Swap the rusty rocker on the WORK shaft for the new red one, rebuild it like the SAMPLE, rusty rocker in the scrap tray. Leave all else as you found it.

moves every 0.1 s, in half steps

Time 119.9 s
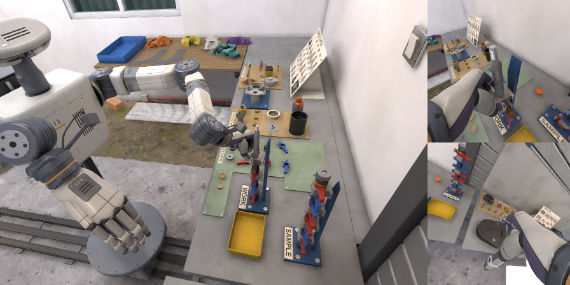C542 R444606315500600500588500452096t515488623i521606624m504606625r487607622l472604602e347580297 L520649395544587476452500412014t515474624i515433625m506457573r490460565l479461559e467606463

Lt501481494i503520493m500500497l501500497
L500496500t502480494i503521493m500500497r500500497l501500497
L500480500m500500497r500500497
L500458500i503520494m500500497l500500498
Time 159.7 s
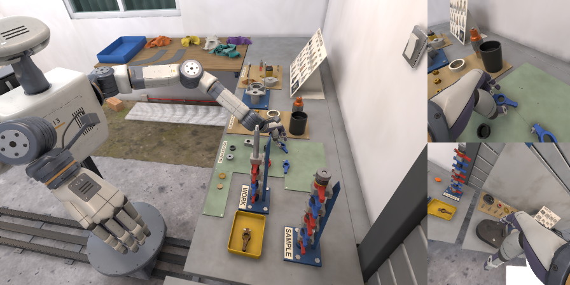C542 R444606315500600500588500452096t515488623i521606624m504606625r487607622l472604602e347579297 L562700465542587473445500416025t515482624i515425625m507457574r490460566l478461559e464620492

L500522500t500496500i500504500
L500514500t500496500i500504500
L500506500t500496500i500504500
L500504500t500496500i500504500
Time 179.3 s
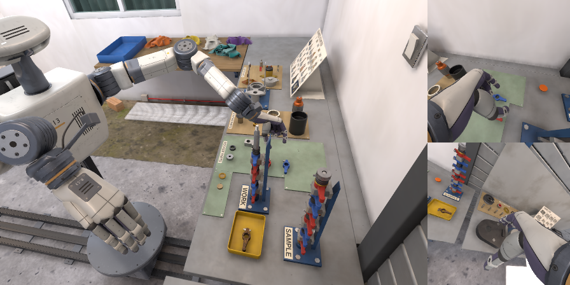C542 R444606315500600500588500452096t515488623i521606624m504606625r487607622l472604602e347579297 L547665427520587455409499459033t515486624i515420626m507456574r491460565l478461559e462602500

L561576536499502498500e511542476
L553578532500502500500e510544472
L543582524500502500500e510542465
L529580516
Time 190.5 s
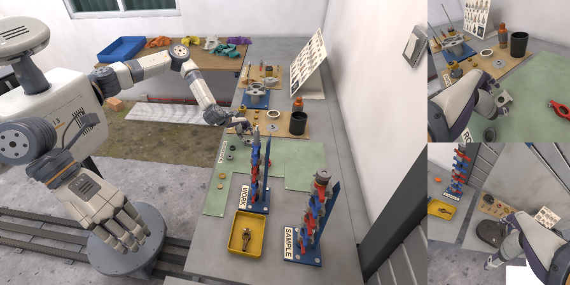C542 R444606315500600500588500452096t515488623i521606624m504606625r487607622l472604602e347579297 L523696473541586471443500418033t515486625i515419626m506457574r490460566l479461559e448614526

L498524499
L498530499t500495500i500506500
L500528500499498502500t500496500i500507500e504518493
L500522500t500496500i500507500
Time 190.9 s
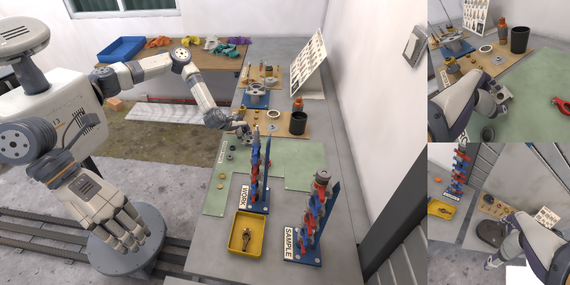C542 R444606315500600500588500452096t515488623i521606624m504606625r487607622l472604602e347579297 L523702473541587471443500418023t515480625i515428626m506457574r490460566l479461559e449617524

L500516500t500496500i500507500
L500508500t500495500i500507500
Lt500495500i500508500
Lt500499500i500503499
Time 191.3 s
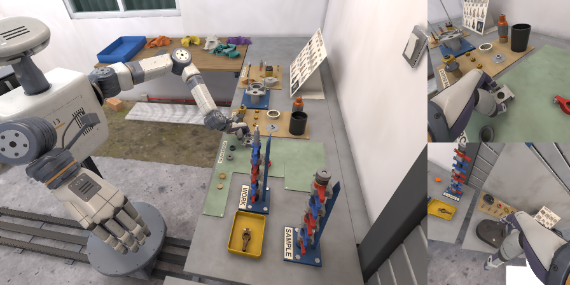C542 R444606315500600500588500452096t515488623i521606624m504606625r487607622l472604602e347579297 L523703473541587471443500418017t515477625i515433627m506457574r490460566l479461559e450618524

Lt500492498i501510497m500500499r500500499l500500499
Lt501484496i502516495m500500497r500500497l500500497
Lt502478494i503520493l501500497
Lm500500497r500500497
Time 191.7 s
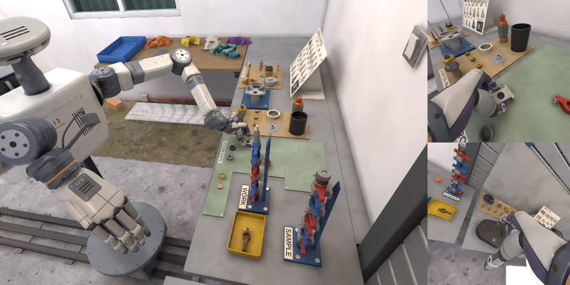C542 R444606315500600500588500452096t515488623i521606624m504606625r487607622l472604602e347579297 L523703473541587471443500418014t515476624i515435625m506457571r490460563l479461557e450618524

Lt502479494i503521493m500500497r500500497l501499498
Lm500500497r500500497l501499498
L500496500m500500497r500500497l500500498
L500478500m500500497r500500497l500500498
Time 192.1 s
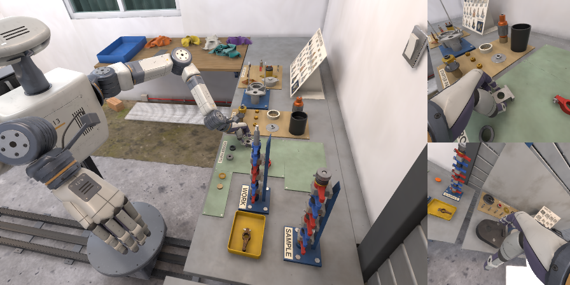C542 R444606315500600500588500452096t515488623i521606624m504606625r487607622l472604602e347579297 L523703473541587472443500418014t515475624i515435626m506456567r490460560l479460554e450618524

L500456500
L502428494m500500497r500499498l500499498
L499406487
L499396473501498498500
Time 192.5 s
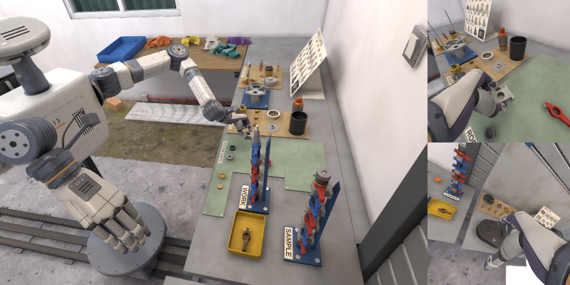C542 R444606315500600500588500452096t515488623i521606624m504606625r487607622l472604602e347579297 L523687472541587472444500417014t514475624i515435626m506456564r491459558l479459552e447614527

L499396460501496498500m500499498r499499499l500499499e508472494
L499402446500496500500e517470478
L500402440500496500500e523470471
L499406437500494500500r500499499
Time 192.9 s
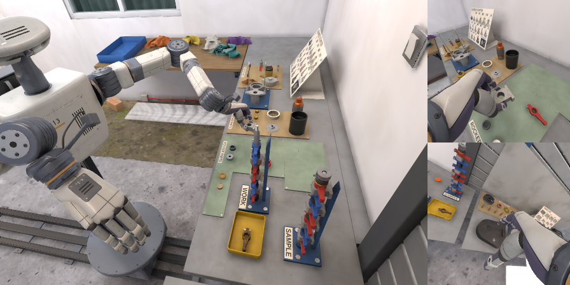C542 R444606315500600500588500452096t515488623i521606624m504606625r487607622l472604602e347579297 L522666461542586473446500416015t514475624i515435626m506455562r490459557l478459551e450609524

L499406437500494500500
L499406437500494500500
L499404437500494500500
L497408437e526456445
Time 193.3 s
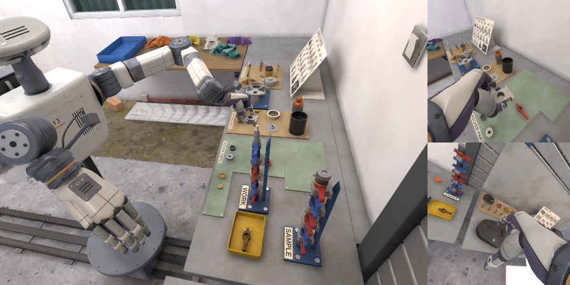C542 R444606315500600500588500452096t515488623i521606624m504606625r487607622l472604602e347579297 L522647448543586475450500413015t514475624i515435626m506455562r490458556l478459551e455603515

L497406435500496500500e523444440
L497406437500494500500e519444439
L498406439500494500500
L499406437500494500500
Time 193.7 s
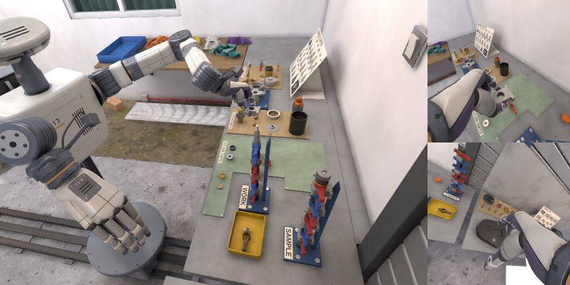C542 R444606315500600500588500452096t515488623i521606624m504606625r487607622l472604602e347579297 L522627435544587476453500412015t514475624i515435626m506455562r490458556l478459551e460592502

L499406435500494500500
L499410431
L498418427500496500500e504454418
L497440414e501458407
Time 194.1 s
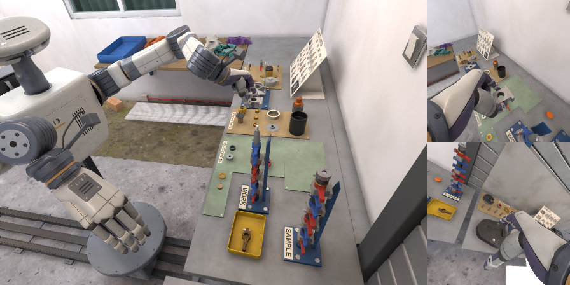C542 R444606315500600500588500452096t515488623i521606624m504606625r487607622l472604602e347579297 L521609420545587478456500410015t514475624i515435626m506455562r490458556l478459551e462583487

L496462401501498498500
L496486395501498498500
L497502399
L499514423
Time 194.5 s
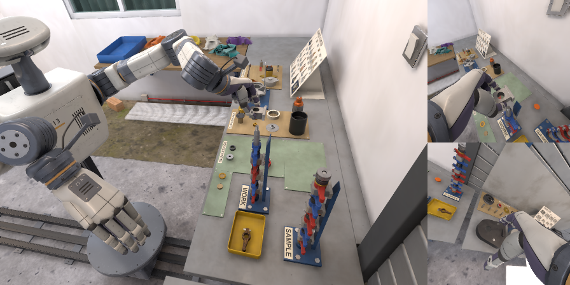C542 R444606315500600500588500452096t515488623i521606624m504606625r487607622l472604602e347579297 L520607399545587479457500410015t514475624i515435626m506455562r490458556l478459551e461580465

L499516450
L500508477
hold
hold
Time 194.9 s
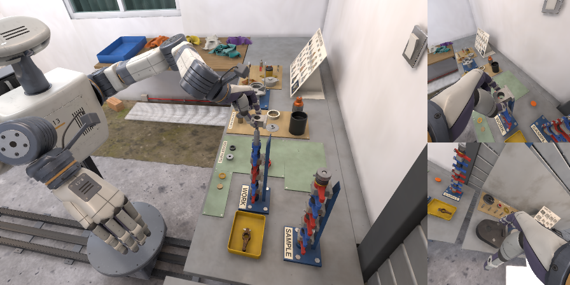C542 R444606315500600500588500452096t515488623i521606624m504606625r487607622l472604602e347579297 L520609395545587479457500410015t514475624i515435626m506455562r490458556l478459551e461581458

L499500502
hold
L499502502500496500500
L499506502500492500500
L501512502500492500500e499498489
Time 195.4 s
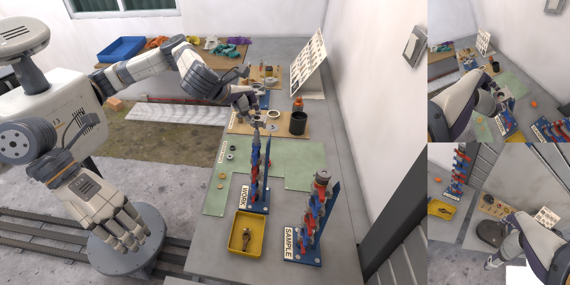C542 R444606315500600500588500452096t515488623i521606624m504606625r487607622l472604602e347579297 L520609395546587480460500409015t514475624i515435626m506455562r490458556l478459551e461582458

L502518501500492500500
L500526500
L498538499
L499548502
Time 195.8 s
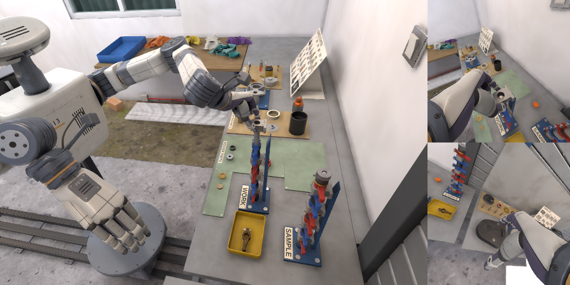C542 R444606315500600500588500452096t515488623i521606624m504606625r487607622l472604602e347579297 L520615395547586481463500407015t514475624i515435626m506455562r490458556l478459551e461584457

L501554502
L500554500
L500552500
L500538500
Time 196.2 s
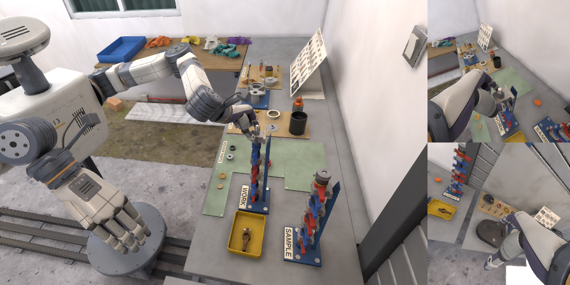C542 R444606315500600500588500452096t515488623i521606624m504606625r487607622l472604602e347579297 L521626395547586481463500407015t514475624i515435626m506455562r490458556l478459551e463589458

L500524500e502506501
hold
L498502499
hold
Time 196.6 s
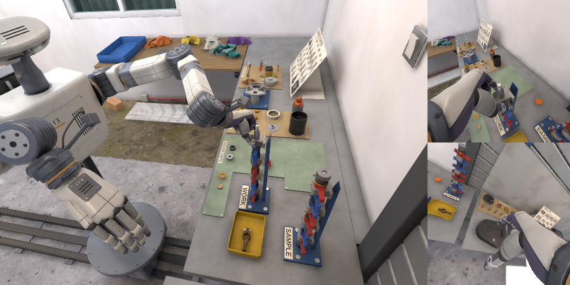C542 R444606315500600500588500452096t515488623i521606624m504606625r487607622l472604602e347579297 L521629395547586481463500407015t514475624i515435626m506455562r490458556l478459551e464590458

hold
Lt503484496i503516495r500499500
Lt501495499i501505499
Lt500501500i500499500r500501500
